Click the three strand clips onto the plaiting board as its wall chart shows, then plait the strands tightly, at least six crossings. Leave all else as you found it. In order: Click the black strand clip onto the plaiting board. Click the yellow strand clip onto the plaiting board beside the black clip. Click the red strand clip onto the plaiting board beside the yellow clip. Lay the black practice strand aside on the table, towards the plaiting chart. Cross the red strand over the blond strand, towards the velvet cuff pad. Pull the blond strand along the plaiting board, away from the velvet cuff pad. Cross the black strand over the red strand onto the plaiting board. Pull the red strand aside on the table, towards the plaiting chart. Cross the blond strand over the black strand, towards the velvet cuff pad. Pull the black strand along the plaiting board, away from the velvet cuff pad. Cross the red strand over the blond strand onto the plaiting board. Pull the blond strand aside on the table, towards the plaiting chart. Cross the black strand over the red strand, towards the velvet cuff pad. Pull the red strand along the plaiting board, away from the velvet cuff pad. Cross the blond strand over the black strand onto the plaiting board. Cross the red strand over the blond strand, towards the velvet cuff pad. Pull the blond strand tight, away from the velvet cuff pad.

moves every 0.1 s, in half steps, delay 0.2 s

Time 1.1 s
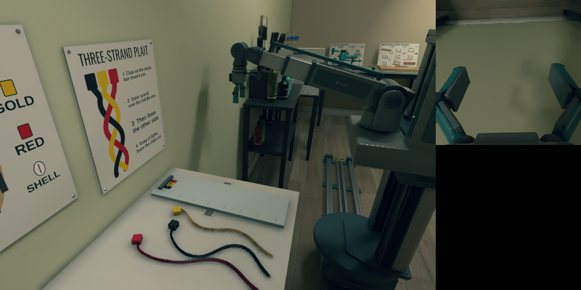C526 R524585543500600500464500407096e547535535

hold
R500494500
R500480500e500480500
R500462500e500462500
R500446500e500446500
R500442500e500442500
R500446500e500446500
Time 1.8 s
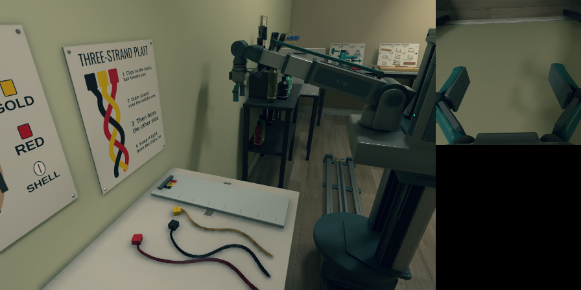C526 R524582543500600500464500407096e547532535

R500458500e500458500
hold
hold
hold
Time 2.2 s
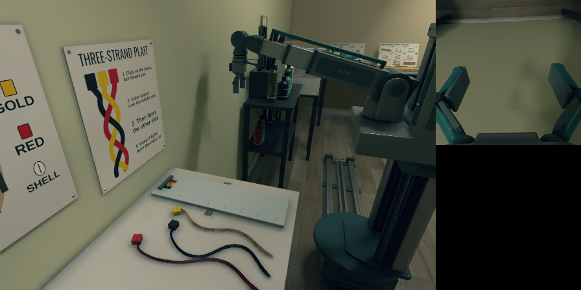C526 R524573543500600500464500407096e547523535

hold
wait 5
B500500499
hold
hold
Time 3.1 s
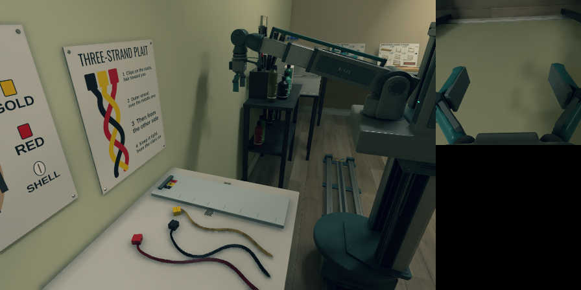C526 R524572543500600500464500407096e547522535

hold
R495500486500502500500
R491502471500504500500
R481502439500506500500
R471504412500510500500
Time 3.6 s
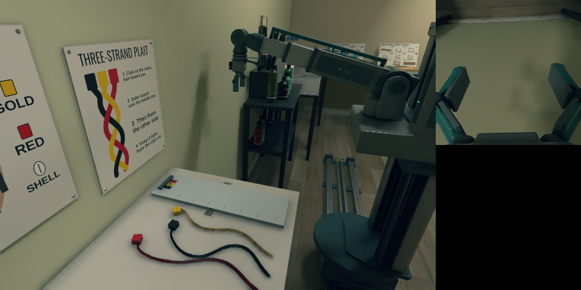C526 R524572543500600500463500407096e546522535

R459504378500514500500
R450506357500516500500
R446506343500518500500
R445506339500518500500
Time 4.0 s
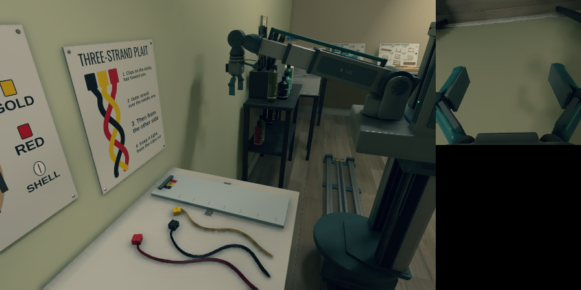C526 R518573527500600500457500410096e543522524

R447506338498518501500
R447506338498518501500
R447506338498518501500
R445506337498518499500
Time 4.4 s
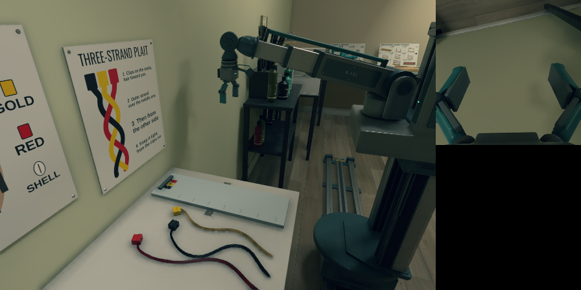C526 R509574499500600501448501415096e534523500

R445506337498518499500
R445508337498518499500
R445516337500518500500
R445524339499518502500
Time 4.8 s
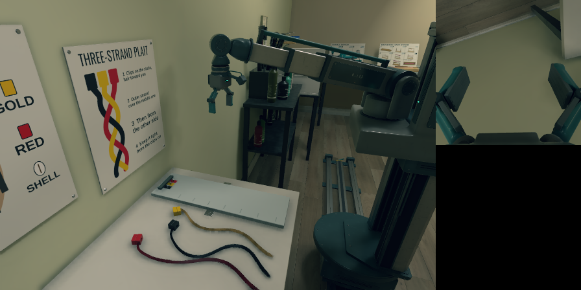C526 R500575471500600500439501421096e525523477

R446534341499516502500
R448540344498514501500
R449550346498512499500
R448560348498512499500
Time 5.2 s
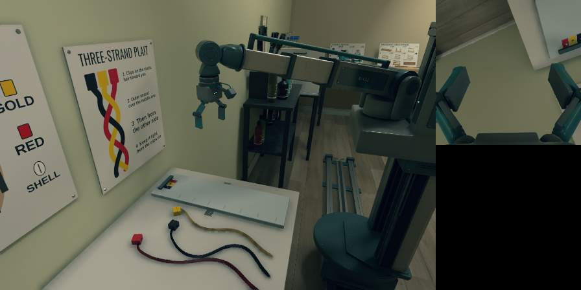C526 R491579443500600501431501428096e516526452

R450568351498510499500
R453572356498510501500
R457568371499508502500
R465562390499508502500
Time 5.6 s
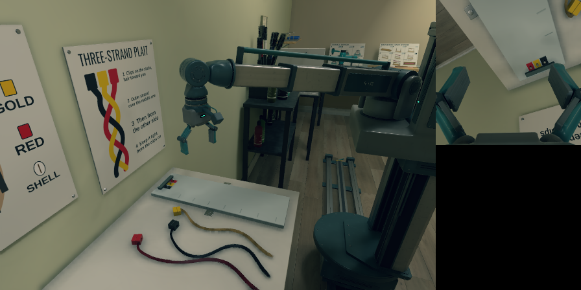C526 R482589416500600501426501433096e506534428

R474546419
R483530446498504499500
R491514473
hold
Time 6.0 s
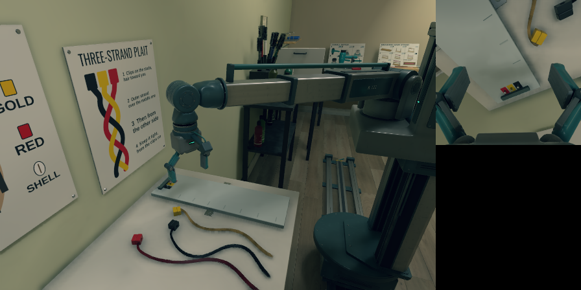C526 R477599398500600501423500436096e500544410

hold
hold
hold
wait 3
B500500499
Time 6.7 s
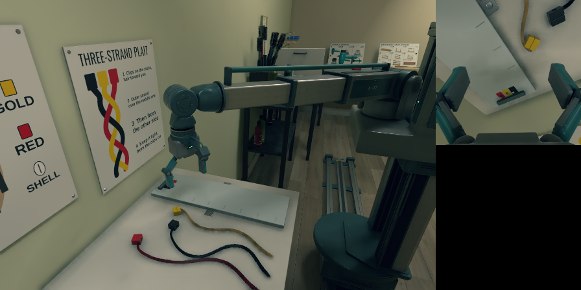C526 R476601396500600500423500437096e498545407

hold
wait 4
B500502500
B500512500
B500528500
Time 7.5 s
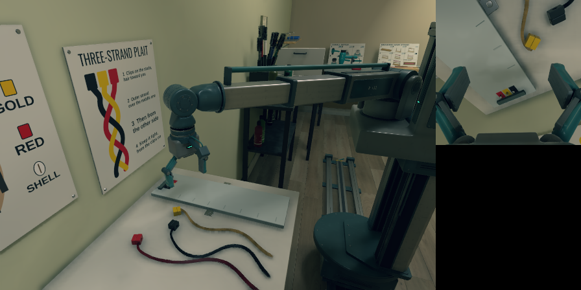C526 R476601396500600500423500437096e498545407

B500542499
B500548499
B500545500
B500533500
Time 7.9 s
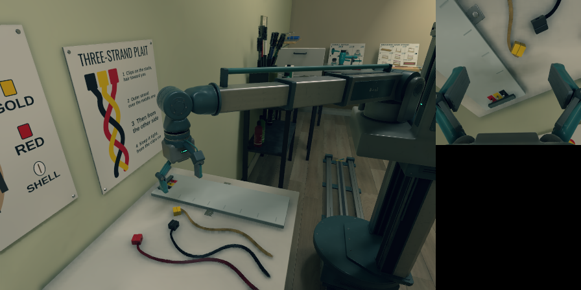C526 R472601387500600500422500437096e494545398

B500515500
hold
hold
hold
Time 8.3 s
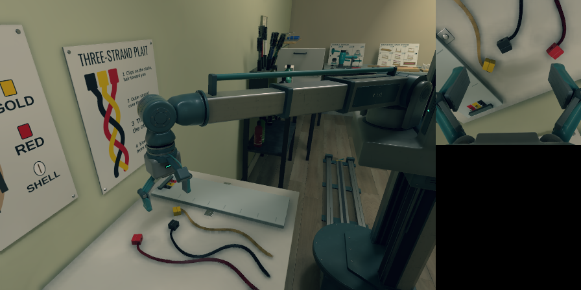C526 R466601373500600500422500437096e489545385

hold
hold
hold
hold
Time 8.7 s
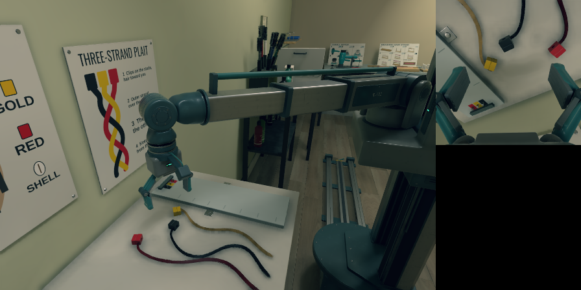C526 R467601374500600500422500437096e489545386

R501510488500510500479
R501522473500520500460
R502548451500534500460
R503566441500542500460
R502568451500534500460
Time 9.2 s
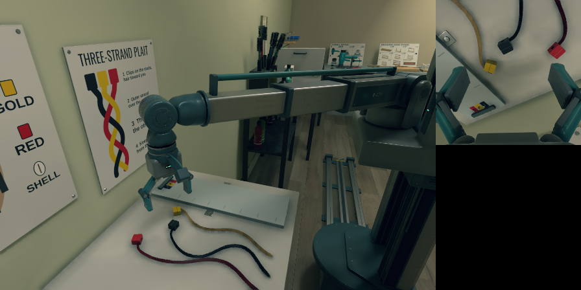C526 R467602373500600500419500441094e489547384

R501556471500520500460
R501534490500508500471
hold
hold
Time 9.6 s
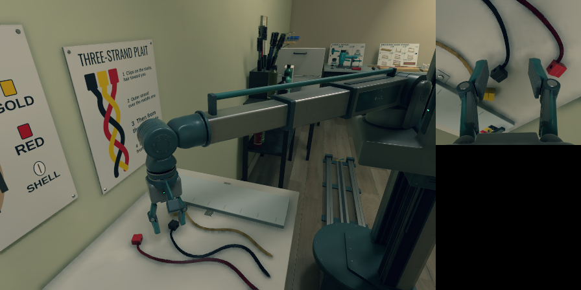C526 R467613364500600500409500458044e489556376

hold
hold
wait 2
R500514500
R500530500500498500500
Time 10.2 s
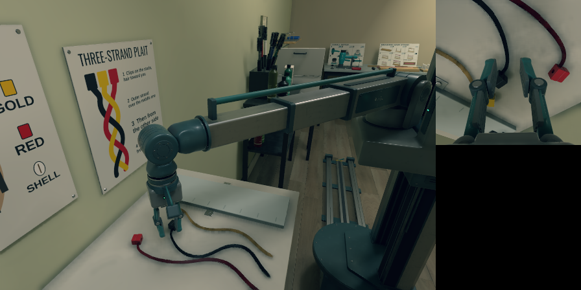C526 R467615364500600500409500459029e489558376

R502542501
R502542501500498500471
R502530501
R500516500
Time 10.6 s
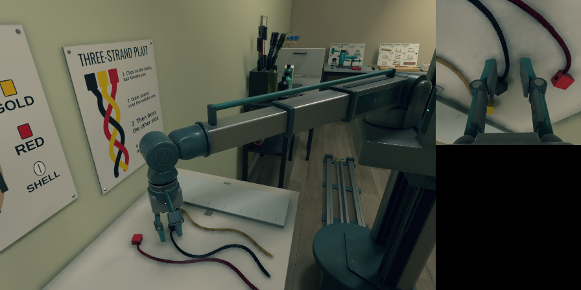C526 R468620364500600500409500458029e489561376

hold
hold
hold
R500500500500496500500
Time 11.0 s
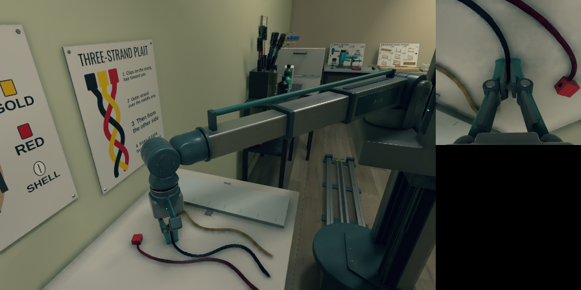C526 R468622364500600500409500458005e489565376

R503496503500486500500
R509490506500472500500
R516482510500450500500
R521474514500428500500
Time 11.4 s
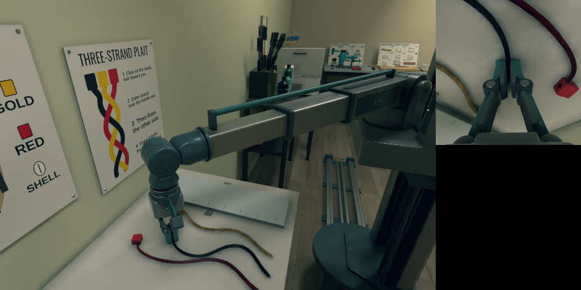C526 R468622364500600500411500454004e490565376

R527474517500414500500
R532476521500408500500
R539486525500406500500
R544496528500408500500
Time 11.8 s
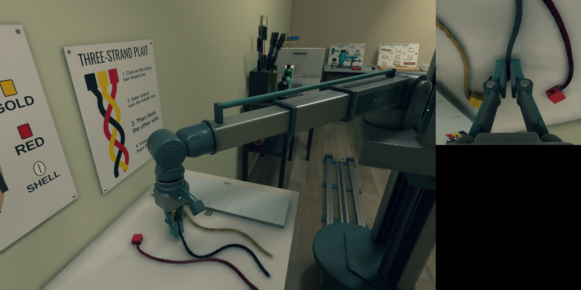C526 R472618367500600500438500422004e493561378

R549510533500414500500
R553520534500424500500
R546526530500448500500
R536524522500472500500
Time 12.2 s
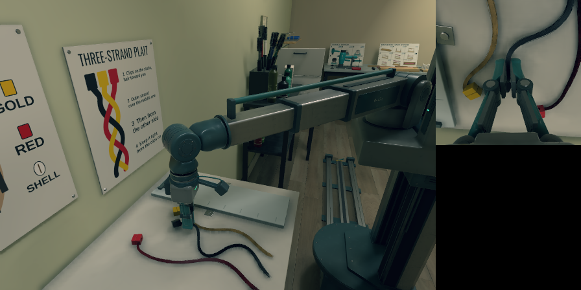C526 R479618372500600500487500401004e500560383

R520518511
hold
hold
hold
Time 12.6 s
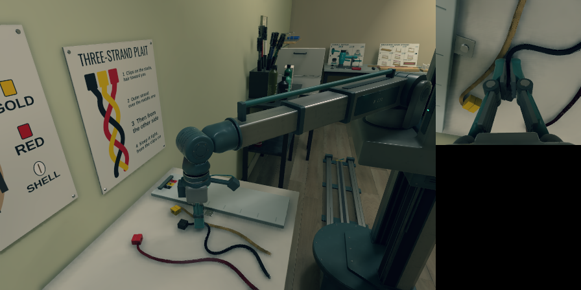C526 R485621375500600500505500400004e507563388

hold
R500504500500500500513
hold
hold
hold
